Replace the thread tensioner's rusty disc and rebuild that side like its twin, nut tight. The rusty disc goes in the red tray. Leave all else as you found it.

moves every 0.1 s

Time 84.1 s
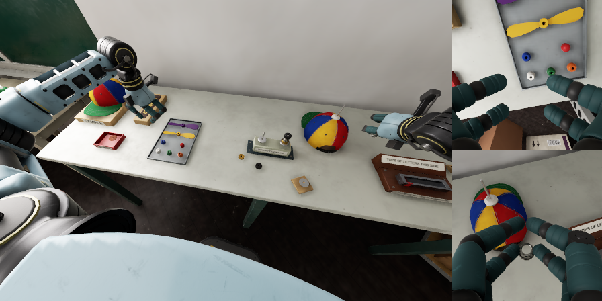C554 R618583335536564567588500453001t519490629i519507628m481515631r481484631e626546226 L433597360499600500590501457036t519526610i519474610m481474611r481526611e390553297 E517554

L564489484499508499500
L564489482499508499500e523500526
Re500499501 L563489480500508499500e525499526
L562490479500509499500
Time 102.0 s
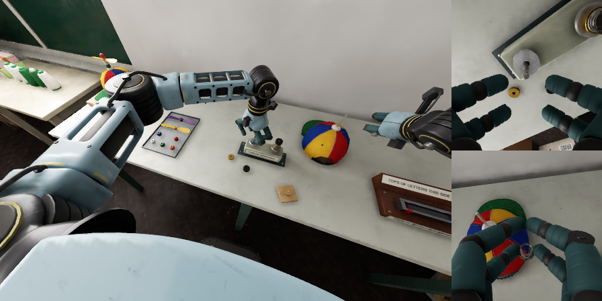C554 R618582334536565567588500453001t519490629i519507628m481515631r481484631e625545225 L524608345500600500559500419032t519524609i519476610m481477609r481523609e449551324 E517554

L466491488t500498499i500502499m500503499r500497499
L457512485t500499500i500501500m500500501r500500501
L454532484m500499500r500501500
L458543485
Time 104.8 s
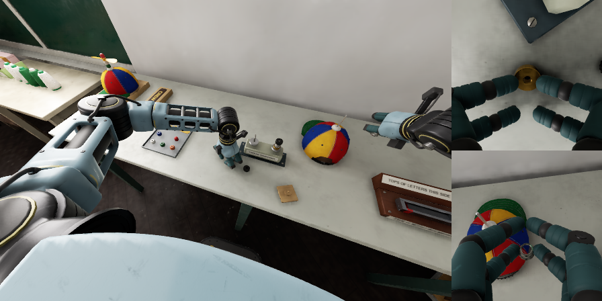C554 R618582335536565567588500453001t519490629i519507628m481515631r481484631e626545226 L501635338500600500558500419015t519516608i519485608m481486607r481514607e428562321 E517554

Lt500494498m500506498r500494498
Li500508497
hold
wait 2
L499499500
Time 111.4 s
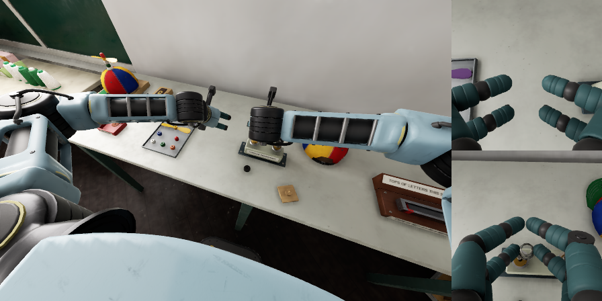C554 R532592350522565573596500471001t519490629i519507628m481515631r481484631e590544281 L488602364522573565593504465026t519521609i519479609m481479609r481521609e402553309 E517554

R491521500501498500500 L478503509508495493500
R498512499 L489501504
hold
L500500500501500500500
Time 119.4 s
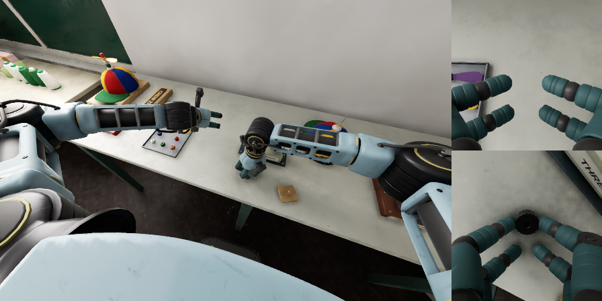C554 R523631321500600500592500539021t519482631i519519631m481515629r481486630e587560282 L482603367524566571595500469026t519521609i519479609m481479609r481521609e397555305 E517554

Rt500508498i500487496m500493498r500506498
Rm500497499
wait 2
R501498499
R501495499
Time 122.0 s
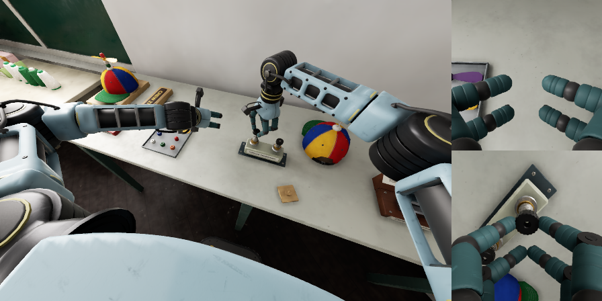C554 R533602350500600500459500591021t519482631i519519631m481508627r481493627e576547287 L482603367524566571595500469026t519521609i519479609m481479609r481521609e397555305 E517554

hold
R501501498
R502502498
R502504498
R502505498
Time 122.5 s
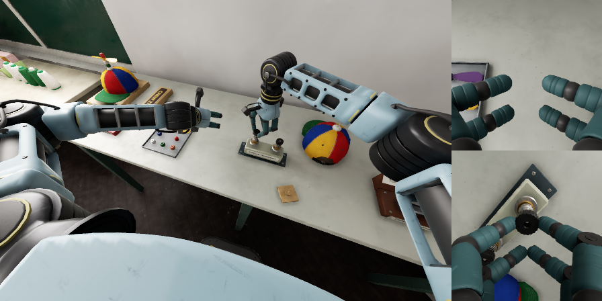C554 R533603350500600500459500591021t519482631i519519631m481508627r481493627e577548286 L482603367524566571595500469026t519521609i519479609m481479609r481521609e397555305 E517554

R501506498
R501507498
R500507498
R501506499
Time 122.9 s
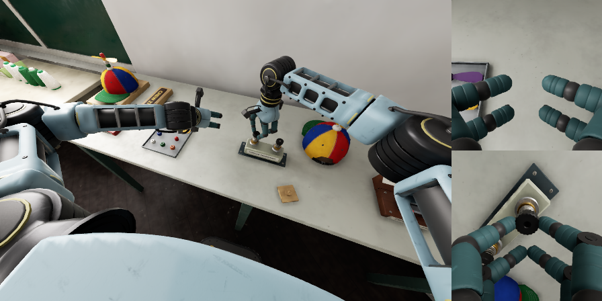C554 R533605350500600500459500591021t519482631i519519631m481508627r481493627e577549286 L482603367524566571595500469026t519521609i519479609m481479609r481521609e397555305 E517554

hold
R501501499
hold
hold
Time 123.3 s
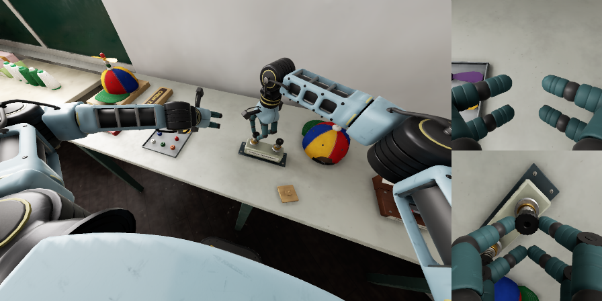C554 R533606350499600500459500591020t519482631i519519631m481508627r481493627e577549287 L482603367524566571595500469026t519521609i519479609m481479609r481521609e397555305 E517554

R502501495500524500500
R502501491500549500500
R501501488500568500500
R499501487500574500500
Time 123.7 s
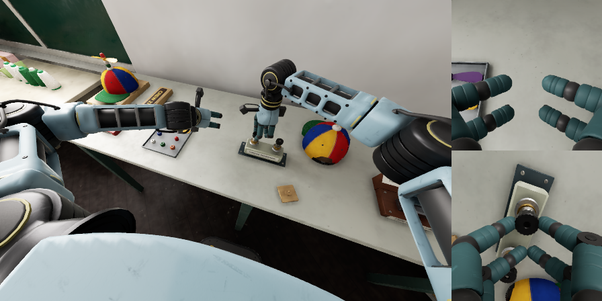C554 R533606347499600500512500599020t519482631i519519631m481508627r481493627e579549286 L482603367524566571595500469026t519521609i519479609m481479609r481521609e397555305 E517554

R496501487500576500500
R494501488499576500500
R492501490499576500500
R490501492499576500500e496497501
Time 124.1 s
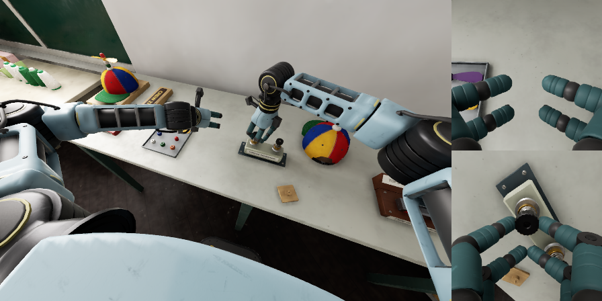C554 R531606344500600500584500554020t519482631i519519631m481508627r481493627e581549285 L482603367524566571595500469026t519521609i519479609m481479609r481521609e397555305 E517554

R489501495500576500500
R488501497500576500500
R488501500500576500500
R489501503499576500500
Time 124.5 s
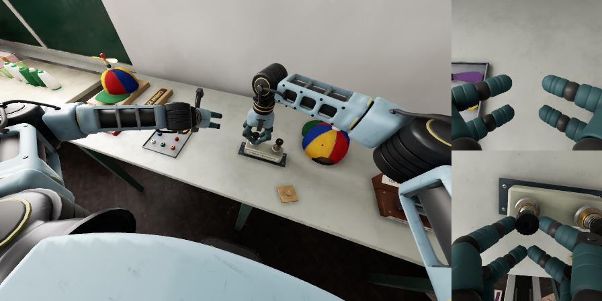C554 R527606344500600500595500468020t519482631i519519631m481508627r481493627e579548286 L482604367524566571595500469026t519521609i519479609m481479609r481521609e397555305 E517554

R490501505499576501500
R492501507500575501500
R494501509500575500500
R496501510500575500500
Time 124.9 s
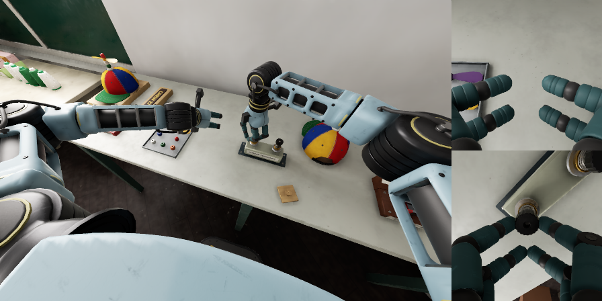C554 R524606347500600500536500407020t519482631i519519631m481508627r481493627e574548287 L482604367524566571595500469026t519521609i519479609m481479609r481521609e397555305 E517554

R499501511500576500500
R502501511500576500500
R505501511500576500500
R507501510500576500500
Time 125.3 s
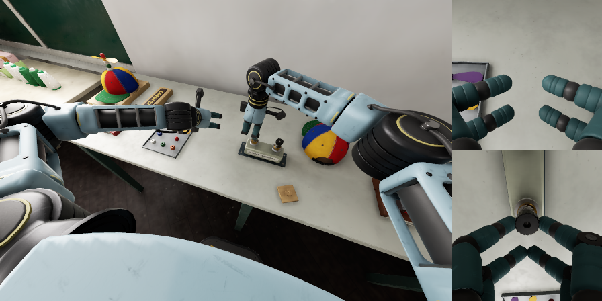C554 R525606351500600500450500413020t519482631i519519631m481508627r481493627e570548288 L482604367524566571595500469026t519521609i519479609m481479609r481521609e398555305 E517554

R509501508500576500500
R511501506501576500500
R512501503501576500500
R513501501501576500500
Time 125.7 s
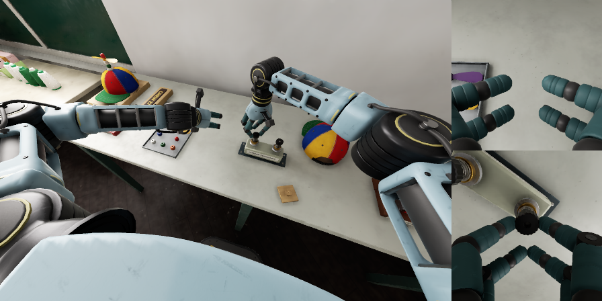C554 R528606353500600500401500484020t519482631i519519631m481508627r481493627e569548288 L482604367524566571595500469026t519521609i519479609m481479609r481521609e397555305 E517554

R513501498500576501500
R512501496500572501500t500506498i500490497
R509501496500551500500t500502499i500497499
R505501497500528500500t500499500i500501500m500501500r500499500
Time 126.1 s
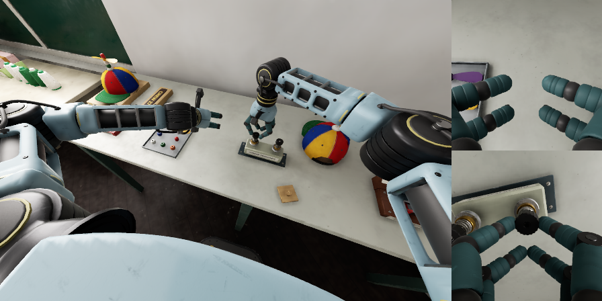C554 R531606352500600500416500554022t519482631i519520631m481508627r481493627e573548288 L482604367524566571595500469026t519521609i519479609m481479609r481521609e397555305 E517554

Rt500497500i500503500m500503500r500497500
Rt500495500i500505500m500506500r500494500
Rt500492500i500508500m500512502r500487502
Rt500495500i500504500m500513503r500486503
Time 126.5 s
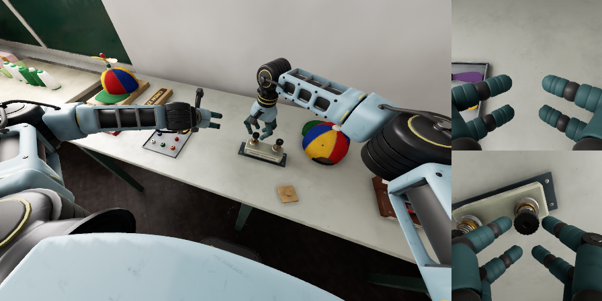C554 R532607352500600500419500559034t519475631i519526631m481516628r481485628e573548287 L482604367524566571595500469026t519521609i519479609m481479609r481521609e397555305 E517554

Rm500511503r500488503
Rm500507502r500492502
Rm500505501
R500499499500496500500m500503501
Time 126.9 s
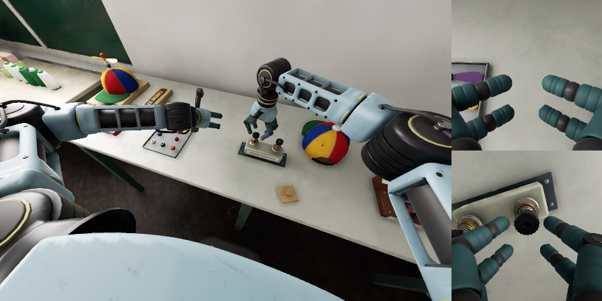C554 R532607352500600500419500559036t519474631i519526631m481525630r481475630e573548287 L482604367524566571595500469026t519521609i519479609m481479609r481521609e397555305 E517554

R497499500500475500500
R493500501501452500500
R490500501501434500500
R489500499501427500500
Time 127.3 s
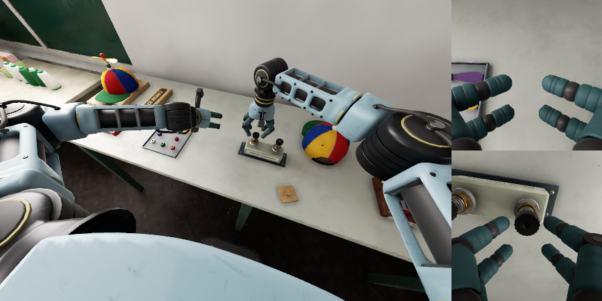C554 R529607353500600500400500508036t519474631i519526631m481526631r481475631e571548288 L482604367524566571595500469026t519521609i519479609m481479609r481521609e397555305 E517554

R488499497500425500500
R489500494500425500500
R491500492500425500500
R492500490500425500500
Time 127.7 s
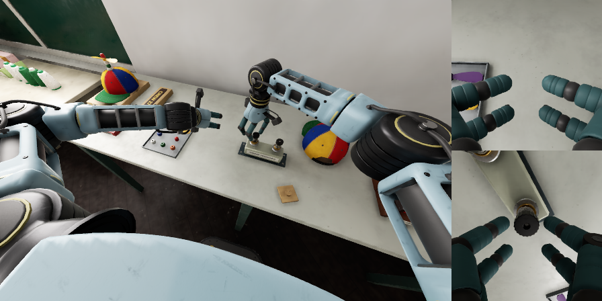C554 R525607351500600500431500427036t519474631i519526631m481526631r481475631e570549288 L482604367524566571595500469026t519521609i519479609m481479609r481521609e397555305 E517554

R494499488501425500500
R497499487501425500500
R500499487501425500500
R502499487500425500500
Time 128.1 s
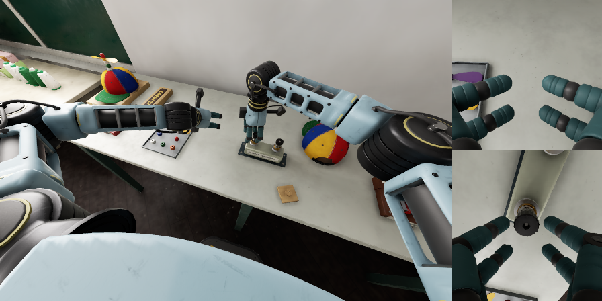C554 R524607347500600500513500401036t519474631i519526631m481526631r481475631e572549288 L482604367524566571595500469026t519521609i519479609m481479609r481521609e397555305 E517554

R505499488500425500500
R507499488500425500500
R509500490500425500500
R510500492500425500500
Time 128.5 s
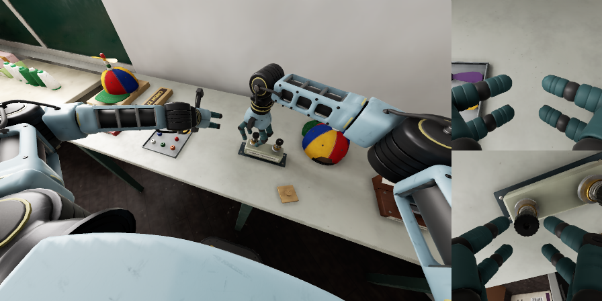C554 R526607344500600500585500447036t519474631i519526631m481526631r481475631e577549287 L482604367524566571595500469026t519521609i519479609m481479609r481521609e397555305 E517554

R512500495500425500500
R512499497500425500500
R513499500500425500500
R512499502500424500500
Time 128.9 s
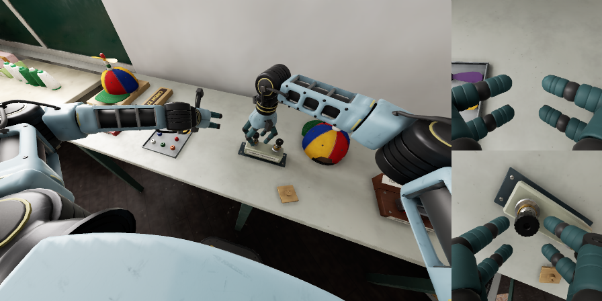C554 R530607344500600500595500532036t519474631i519526631m481526631r481475631e580549285 L482604367524566571595500469026t519521609i519479609m481479609r481521609e397555305 E517554

R511500505500425500500
R510500507500425500500
R507500508501425500500
R505499509501424500500t500505500i500495500m500494500r500505500
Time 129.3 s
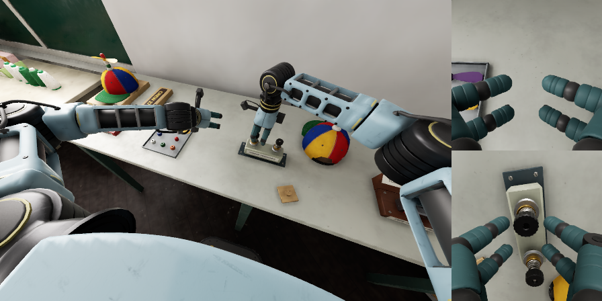C554 R533607346500600500535500594036t519474631i519526631m481526631r481475631e580549285 L482604367524566571595500469026t519521609i519479609m481479609r481521609e397555305 E517554

R502499510501424500500t500502500i500498500m500498500r500501500
R500499510500429500500t500504500i500493499m500493499r500506499
R499500507500450500500t500504500i500496500m500495500r500504500
R500500503500473500500i500496500
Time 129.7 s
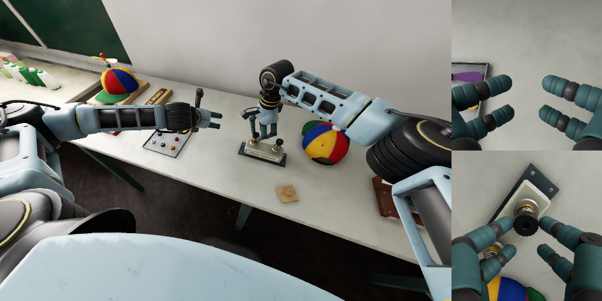C554 R533607350500600499462500593025t519479631i519520631m481520631r481480630e577550286 L482604367524566571595500469026t519521609i519479609m481479609r481521609e397555305 E517554

Rt500504501i500496501m500496501r500503501
Rt500499500i500496500m500496500r500503500
Ri500501500m500497500r500504500
R501499498501505500500t500503499i500496499m500497499
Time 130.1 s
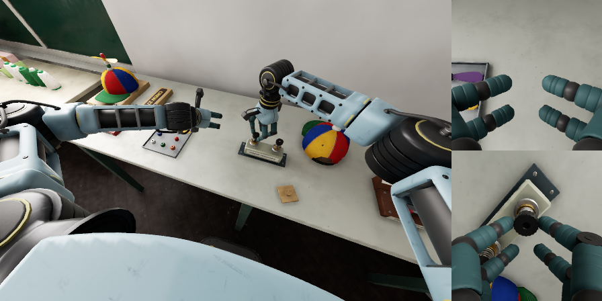C554 R533607350500600500458500591025t519479631i519520631m481516631r481483631e577550287 L482604367524566571595500469026t519521609i519479609m481479609r481521609e397555305 E517554

R502499494501525500500t500508498i500491497m500493497r500507498
R502499490500549500500t500511497i500486495m500489495r500510496
R501499488500566500500t500509497
R499500487500573500500t500509497i500486495m500493497r500507497
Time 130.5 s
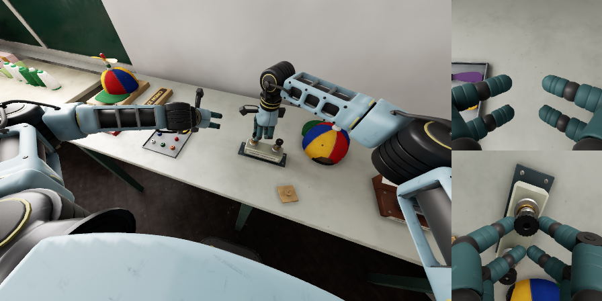C554 R533607347500600500512500599021t519481631i519518631m481507627r481492627e579550286 L482604367524566571595500469026t519521609i519479609m481479609r481521609e397555305 E517554

R496499487500575500500m500497499r500503499
R494499488500576501500
R492499490500576501500
R490499492500576501500e496497501 Le501500501
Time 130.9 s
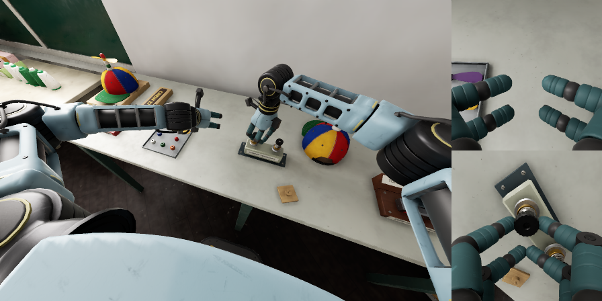C554 R531607344500600500585500553020t519482631i519518631m481506627r481492627e581550285 L482604367524566571595500469026t519521609i519479609m481479609r481521609e397555305 E517554

R489499495499576500500e493497502
R489499497500576500500e490497503 Le501499501
R489499500500576500500e488498504
R489500503500576500500
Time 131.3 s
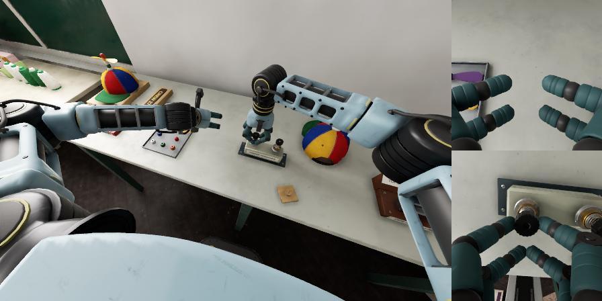C554 R527607343500600500594499467020t519482631i519518631m481506627r481492628e579548286 L482604367524566571595500469026t519521609i519479609m481479609r481521609e397554305 E517554

R490499505500575501500
R492499507501575500500
R494499509501575500500
R496500510500576500500
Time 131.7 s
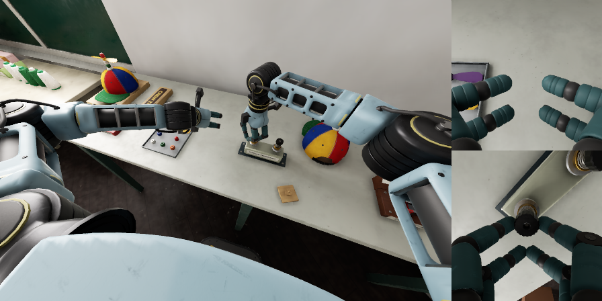C554 R524607346500600500534500406020t519482631i519519631m481506627r481492628e574548287 L482603367524566571595500469026t519521609i519479609m481479609r481521609e397554305 E517554

R499500511500576500500
R502500511500576500500
R505499510501576500500
R507499509501575500500
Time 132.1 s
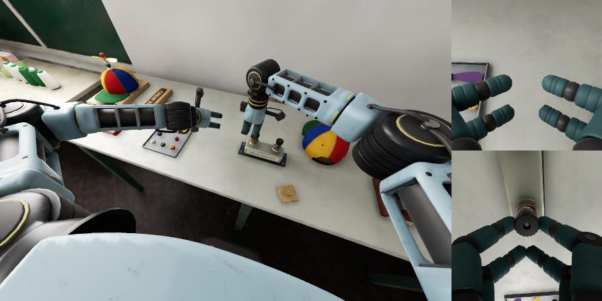C554 R525607350500600500447500415020t519482631i519519631m481506627r481492628e570548288 L482603367524566571595500469026t519521609i519479609m481479609r481521609e397554305 E517554

R509499507501575500500
R511499505500575500500
R512500502500576500500
R513500500500576500500
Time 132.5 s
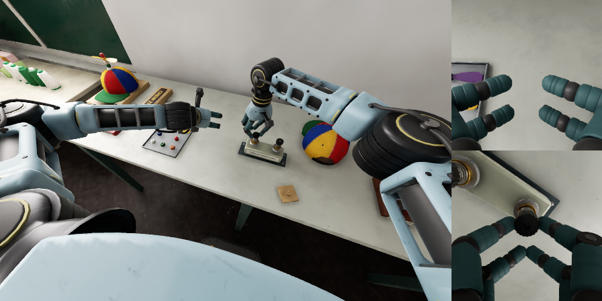C554 R528607352500600500401500487020t519482631i519518631m481506627r481492628e570548288 L482603367524566571595500469026t519521609i519479609m481479609r481521609e397554305 E517554

R513499497500576500500
R512499495500571500500t500507499i500489497
R508499495500551500500t500502500i500496499m500499500r500501500
Rt500499500i500501500m500501500r500499500
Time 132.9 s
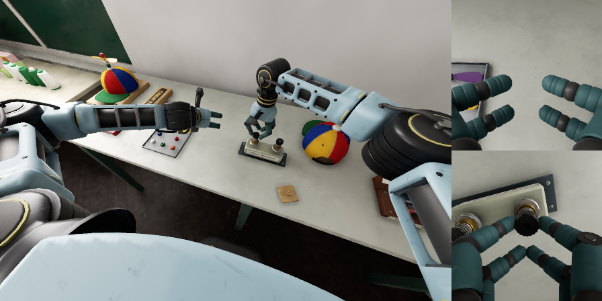C554 R531607352500600500418500558022t519481631i519519631m481506627r481492628e573547287 L482603367524566571595500469026t519521609i519479609m481479609r481521609e397554305 E517554

R502500498500510500500t500497499i500503499m500503500r500497500
Rt500495499i500505499m500505500r500495500
Rt500492500i500508500m500514503r500487502
Rt500495500i500505500m500515503r500486502
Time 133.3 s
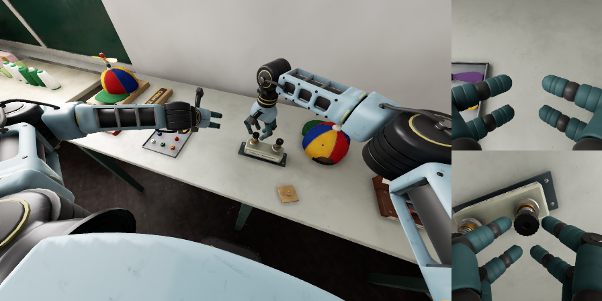C554 R532607352500600500421500562034t519475631i519525631m481514628r481484629e574547287 L482603367524566571595500469026t519521609i519479609m481479609r481521609e397554305 E517554

Rt500498501m500513503r500488503
Rm500508502
Rm500505501r500496501
R500499499500496500500
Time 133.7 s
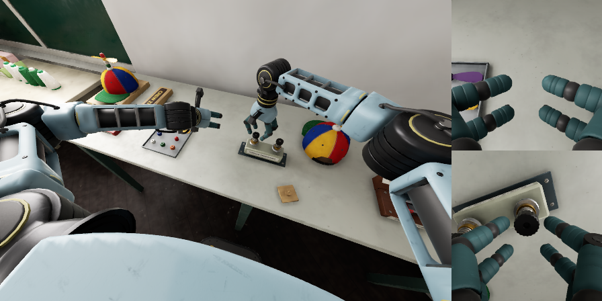C554 R532607352500600500421500562036t519474631i519527631m481524631r481476631e574547287 L482603367524566571595500469026t519521609i519479609m481479609r481521609e397554305 E517554

R497499500500475500500
R493499501500451500500
R490499501501433500500
R489499500501427500500
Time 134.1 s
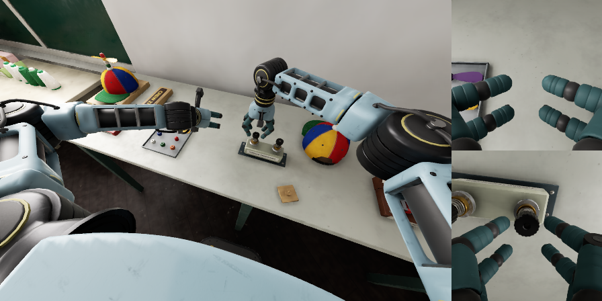C554 R529607352500600500401500510036t519474631i519527631m481526631r481475631e571548288 L482603367524566571595500469026t519521609i519479609m481479609r481521609e397554305 E517554

R489500497501425500500
R490500495500425500500
R491499492500424500500
R492499490500424500500
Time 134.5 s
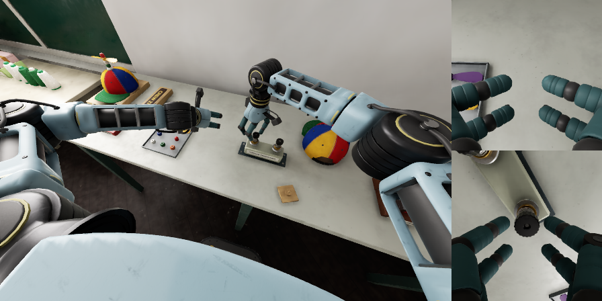C554 R525607351500600500429500429036t519474631i519527631m481526631r481475631e570548288 L482603367524566571595500469026t519521609i519479609m481479609r481521609e397554305 E517554

R494499488500424500500
R496499488500425500500
R499499487500425500500
R502500487500424500500
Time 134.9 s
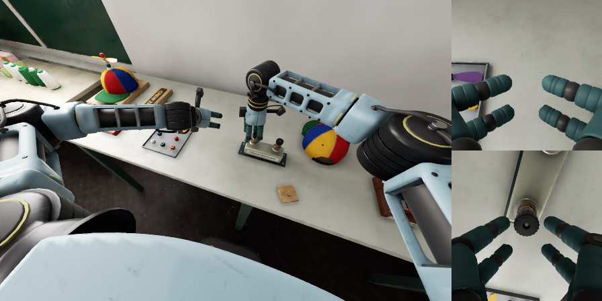C554 R524607347500600500511500401036t519474631i519527631m481526631r481475631e572548288 L482603367524566571595500469026t519521609i519479609m481479609r481521609e397554305 E517554

R505500487500424500500
R507500488500424500500
R509499490500425500500
R510499492500425500500
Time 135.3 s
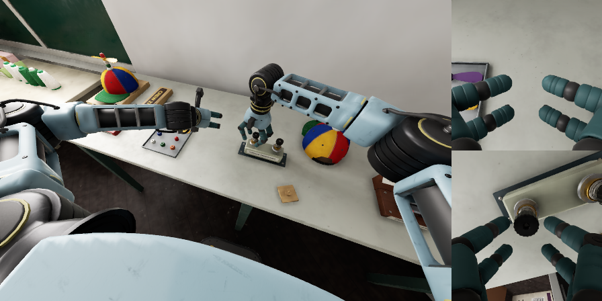C554 R526607344500600500584500446036t519474631i519527631m481526631r481474631e577548287 L482603367524566571595500469026t519521609i519479609m481479609r481521609e397554305 E517554

R512499495500425500500
R512499497500424500500
R513499500500424500500
R512499502500424500500
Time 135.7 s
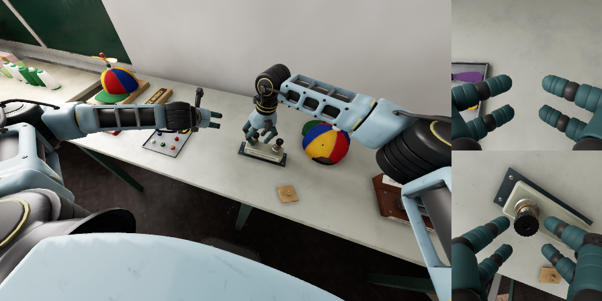C554 R530607344500600500595500532036t519474631i519527631m481526631r481474631e580549285 L482603367524566571595500469026t519521609i519479609m481479609r481521609e397554305 E517554

R511500505500424500500
R510500507500424500500
R507500509500424500500
R505499509500425500500t500507499i500495500m500495500r500505500
